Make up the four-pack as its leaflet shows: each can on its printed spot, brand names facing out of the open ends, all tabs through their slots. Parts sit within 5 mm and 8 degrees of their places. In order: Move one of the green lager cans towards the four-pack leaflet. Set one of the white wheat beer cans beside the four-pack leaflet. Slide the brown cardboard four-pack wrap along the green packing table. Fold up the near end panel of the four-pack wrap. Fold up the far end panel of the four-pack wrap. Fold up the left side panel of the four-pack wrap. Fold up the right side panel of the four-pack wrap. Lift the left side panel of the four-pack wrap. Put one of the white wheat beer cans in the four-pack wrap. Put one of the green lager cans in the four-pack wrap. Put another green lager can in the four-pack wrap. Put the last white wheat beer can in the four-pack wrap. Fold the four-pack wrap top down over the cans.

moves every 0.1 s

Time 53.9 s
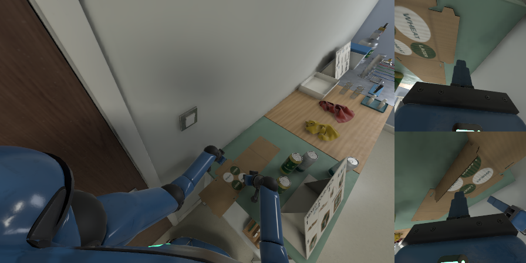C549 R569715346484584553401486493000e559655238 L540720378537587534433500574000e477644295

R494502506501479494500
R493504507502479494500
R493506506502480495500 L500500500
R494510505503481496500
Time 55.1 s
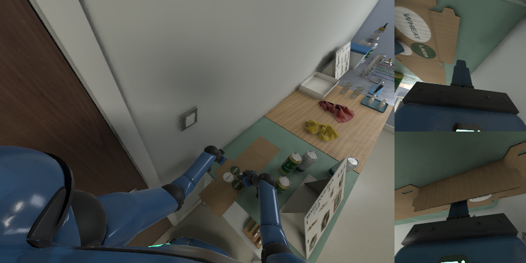C549 R565727351470584546416500446000e562652251 L541720378537587534433500574000e477644295

hold
hold
hold
hold
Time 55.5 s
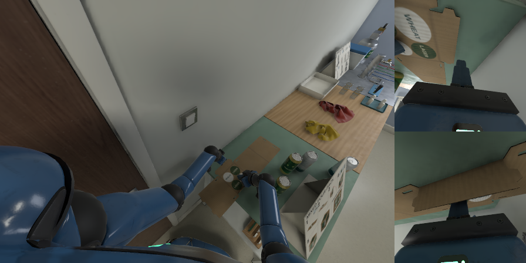C549 R565727351471584546416500446000e562652251 L541720378537587534433500574000e477644295

hold
L501501501
L501501502
hold
hold
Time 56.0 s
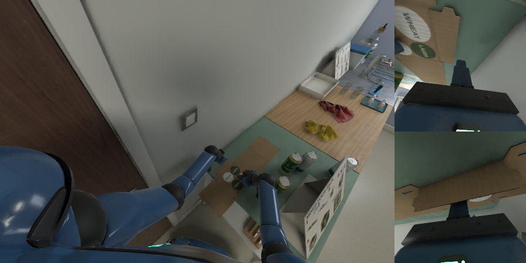C549 R565727351471584546416500446000e562652251 L541720378537587534433500574000e477644296

hold
L500509501
L500517502
L500516502
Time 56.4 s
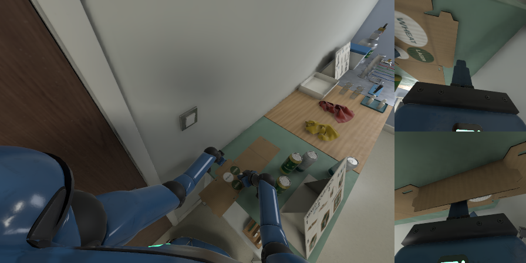C549 R565727351471584546416500446000e562652251 L541725379537587534433500574000e478643297

L501511501
L501508499
L502505498
L504502497
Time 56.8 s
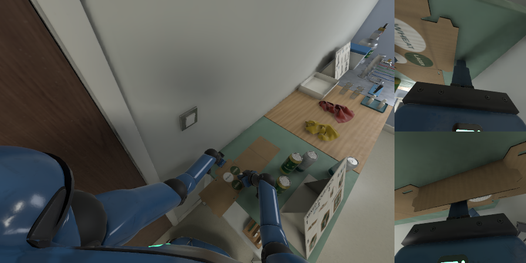C549 R565727351471584546416500446000e562652251 L541728378537587534433500574000e480642299

R500504500 L506501495
hold
R500504500500500500500 L502501499
L502499499499500499500
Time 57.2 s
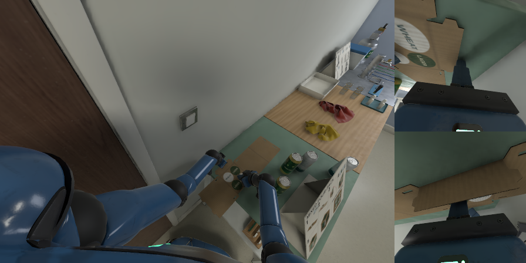C549 R565727351471584546416500446000e563652251 L542728377537587534433500574000e480642298

L502496499
L502494499498500498500
L502494499496500496500
L504493497494500495500
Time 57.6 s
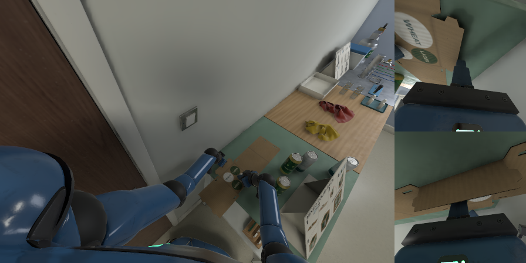C549 R565727351471584546416500446000e563652251 L543725377540586530433506574000e479642298

L505491495493500494500
L507491492493501494500
L509492490494501494500
L507497492
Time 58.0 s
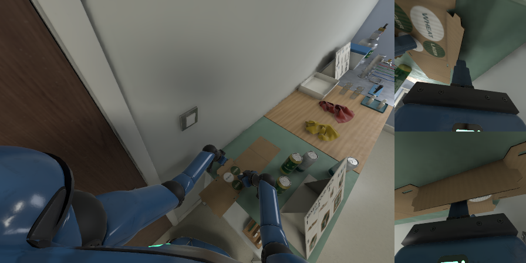C549 R565727351471584546416500446000e563652251 L545720375547585524434517573000e478643298

L505502495
hold
hold
hold
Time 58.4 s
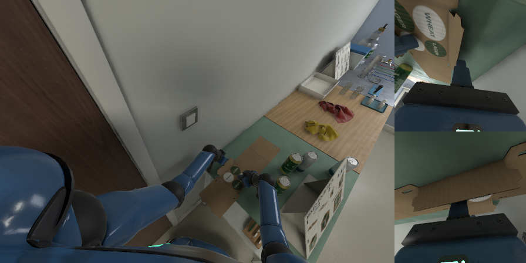C549 R565727351471584546416500446000e563652251 L545720374547585524434517573000e478643297

hold
hold
L508501491496500498500
L513499484494500496500
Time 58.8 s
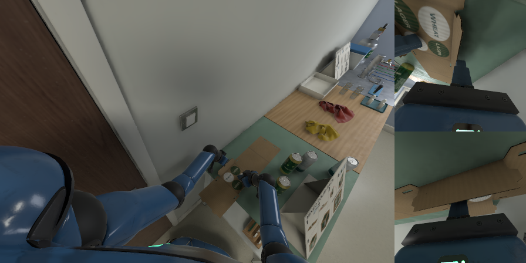C549 R565727351471584546416500446000e563652251 L546720373548585522434519572000e478643297

L515501482494500495500
L515503483494501495500
L514506485494501496500
L513509486495500496500
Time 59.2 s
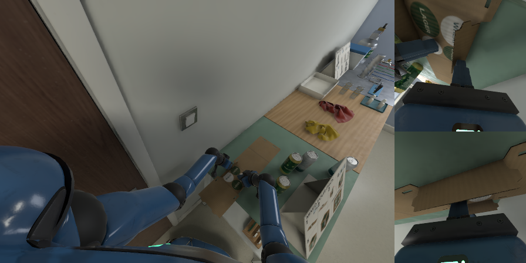C549 R565727351471584546416500446000e562652251 L552721366554583515436530571000e478643296

L512511488497500497500
L510512490498500498500
L506510494
L503508497
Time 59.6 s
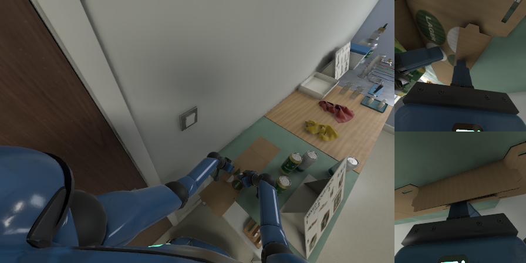C549 R565727351471584546416500446000e562652251 L556726362557581512437534569000e481642297

hold
hold
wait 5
L501502500
L498496503
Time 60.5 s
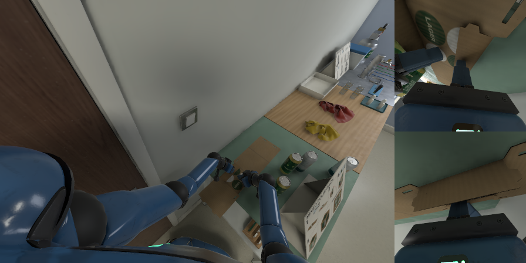C549 R565727351471584546416500446000e563652251 L556726362557581512437534570000e481642297

L495490507500500501500
L491488511502500502500
L489488513503500503500
L489487513503500503500
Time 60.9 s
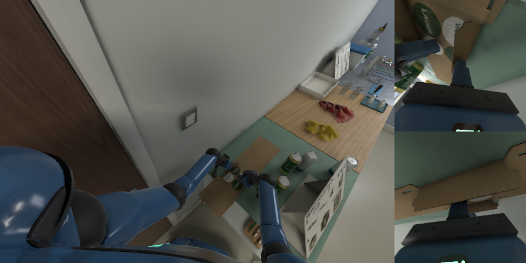C549 R565727351471584546416500446000e562652251 L553721365555583514436530570000e478644296

L491485512503500502500
L493483509502500502500
L495484506
L498490503
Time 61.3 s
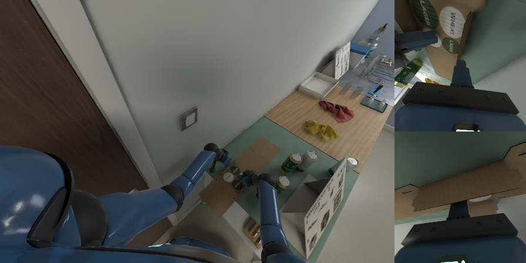C549 R565727351471584546416500446000e562652251 L549713369552583517435526571000e476645295

hold
hold
hold
hold
L494499490504507502500
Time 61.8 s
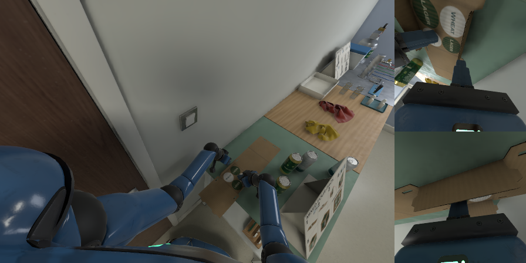C549 R565727351471584546416500446000e562652251 L549713369552584517435527571000e476645294

L486498479507515503500
L481499471509521504500
L478499467511524505500
L477500464512525505500
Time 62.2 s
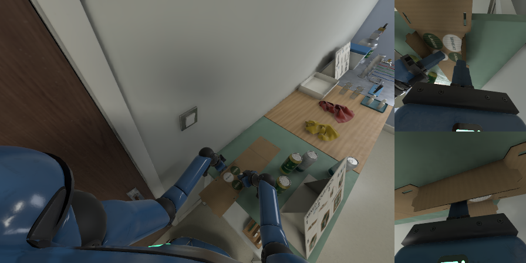C549 R565727351471584546416500446000e562652251 L541712357551585513458512590000e468651283

L478502464511526504500
L478504464511526504500
L477505464511526504500
L477506464511526504500
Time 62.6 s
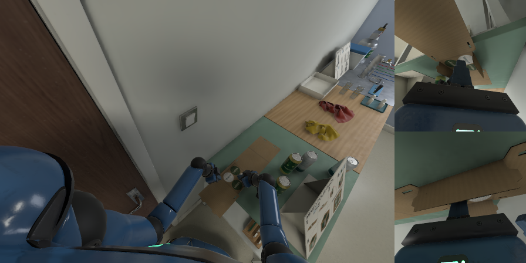C549 R565727351471584546416500446000e562652251 L532713342550586509491495599000e459655268

L478508465510526503500
L478510465510526502500
L477512465511526502500
L476515464511526502500
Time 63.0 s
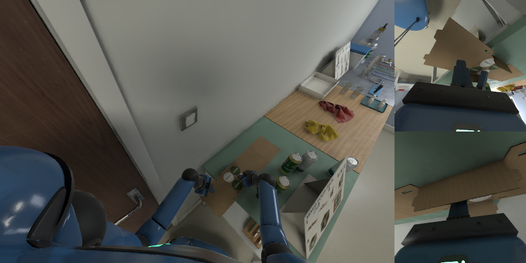C549 R565727351471584546416500446000e562652251 L520717324549587503536477590000e450655255

L478515466509525502500
L487510480505515501500
L496504494502505500500
hold
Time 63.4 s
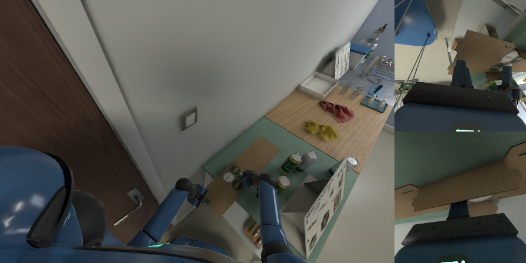C549 R565727351471584546416500446000e563652251 L514721315548588500556469577000e446655248

hold
L492511489502507500500
L484523478505513501500
L488527484504509501500
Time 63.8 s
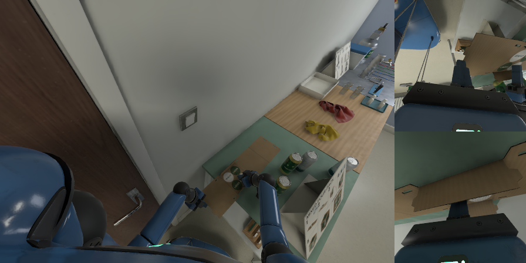C549 R565727351471584546416500446000e562652251 L511726309547588498564467569000e444654244

L497525496
L504519505
L507511508
L508501508
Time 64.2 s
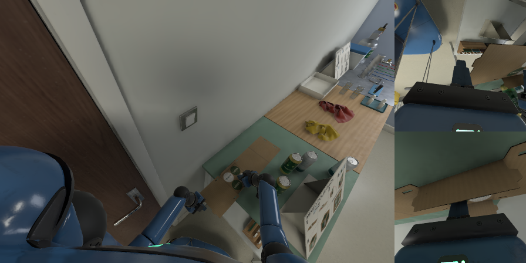C549 R565727351471584546416500446000e562652251 L511735310547588498566466567000e446654247

L508491508
L506478506
L506466505
L509461508
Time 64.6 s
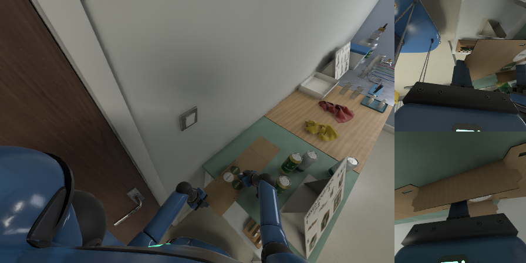C549 R565727351471584546416500446000e563652251 L514726312547588498566467567000e446655248

L512460512
L517460516
L520462519
L524466522
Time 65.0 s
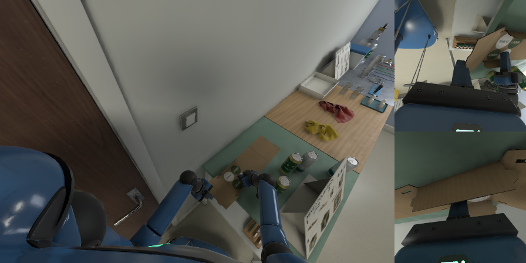C549 R565727352471584547416501446000e563652251 L520708318547588498566467567000e449655253

L526471524
L527475525
L527481524
L523487522
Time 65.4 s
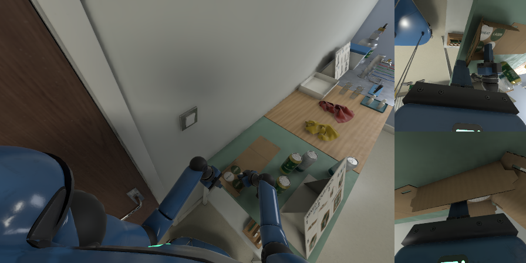C549 R565727352471584547416501446000e562652251 L531696328547588498566466567000e457655265

L518492517
L513496513
L511498511
L511499510
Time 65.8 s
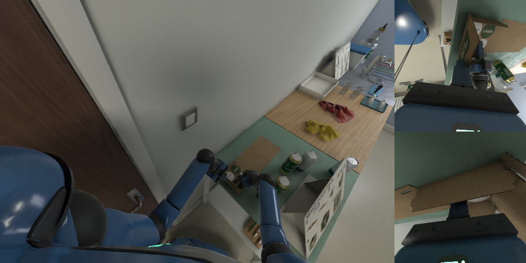C549 R565727352471584547416501446000e562652251 L538692334547588498566466567000e463654272

L510500510
L510501510
L510501510
L510499509
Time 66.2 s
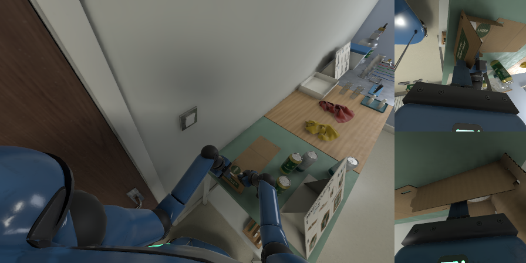C549 R565727351471584546416500446000e562652251 L542692337547588498566467567000e466653276

L509499509
L506499505
L501499502
L497495498498500501500
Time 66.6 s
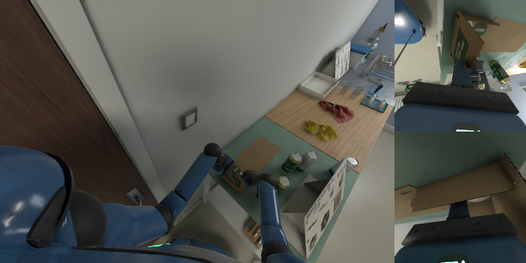C549 R565727351471584546416500446000e562652251 L544692340547588498566467568000e468652279

L495490495496501502500
L495484495492502505500
L498481496488503508500
L506485498487504508500
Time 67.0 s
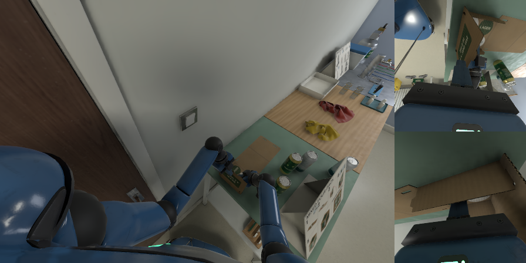C549 R565727352471584547416501446000e562652251 L543686338542590489569477569000e472650284

L514491500488503508500
L516494500490503507500
L515495499491503506500
L509497500
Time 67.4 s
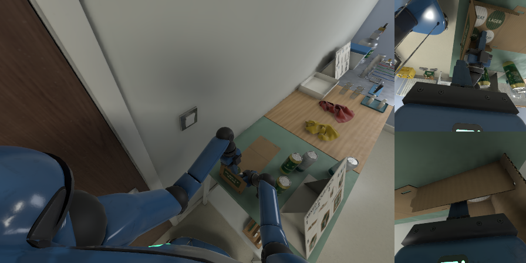C549 R565727351471584546416500446000e562652251 L549682337529591470574498567000e482643294

L503499501499500501500
hold
hold
R508494498 L500500500500500500536
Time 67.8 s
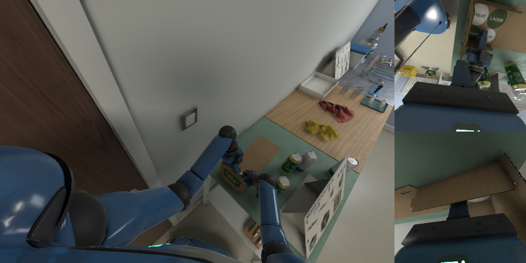C549 R565727351471584546416500446000e562652251 L550682337528591469574500567000e483642295

R517483497
R525470498499500500500
R530463496498500500500 L500500500
R531459495498500500500 L501504501
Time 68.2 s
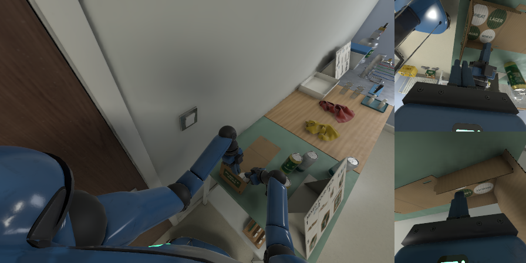C549 R573718350471584545416499446000e564652249 L550682337528591469574500567006e483642294

R530459496498500500500 L502509503
R531460499499499500500 L502513503
R533462503501499501500 L501514502500499500500
R536469511506498503500 L501516501
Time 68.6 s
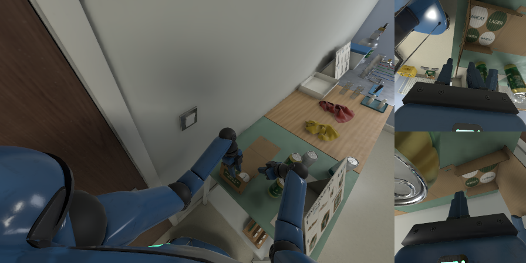C549 R589698349470585544416499446000e569651252 L551687338529591469574500568036e483642295

R539475518510496505500 L500517500
R540479519511495507500 L500517499
R539482518511494507500 L500516500
R530492515507496505500 L500510500
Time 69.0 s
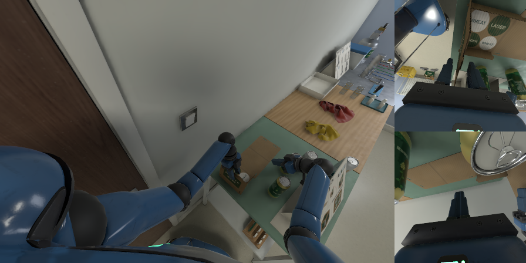C549 R607688357458573554421500439000e582644262 L551695338529591469574500568036e483642295

R520501512503498502500
R509503507501499501500
R502500502
hold
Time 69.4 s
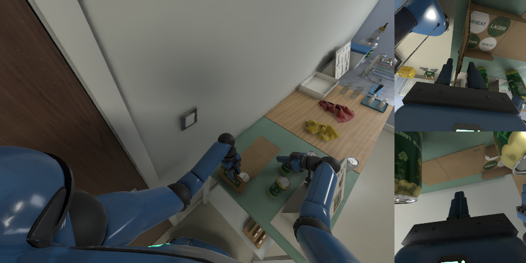C549 R612689360455570555422499437000e588640266 L550695338529591469574500568036e483642294

hold
R500500500
hold
L500500500500500500464
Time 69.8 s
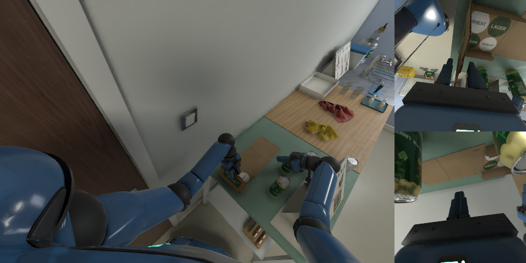C549 R612689360455570555422499438000e588640266 L550695338529591469574500568036e483642295

hold
hold
hold
hold
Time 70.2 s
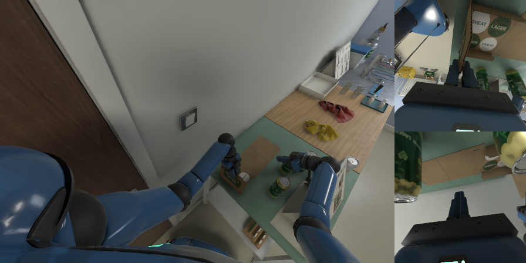C549 R612688360456571555422500438000e588640266 L551695338529591469574500568006e483642295

hold
hold
hold
L497500497502500498500
L491501492506500493500
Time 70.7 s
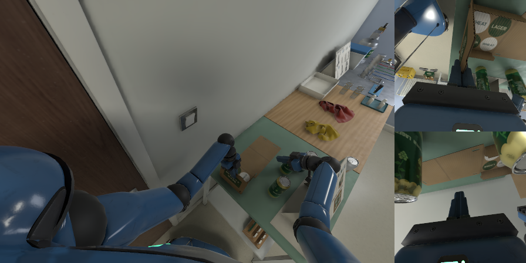C549 R612689360455571555422499438000e588640266 L550695338529591470574499568005e481643293

L487502488510500489500
L484503485511500487500
L484505485511500487500
L485506486512500486500
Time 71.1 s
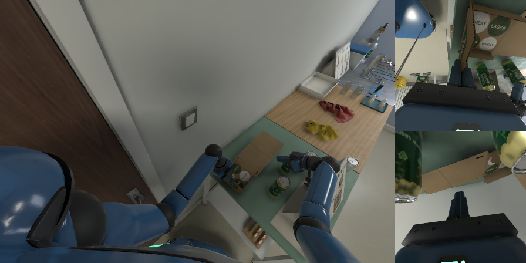C549 R612688360455570555422499438000e588640266 L544697332546587485571473565005e468652278

L486508487512500486500
L486509487512500486500
L487510487511500487500
L487512488511500487500
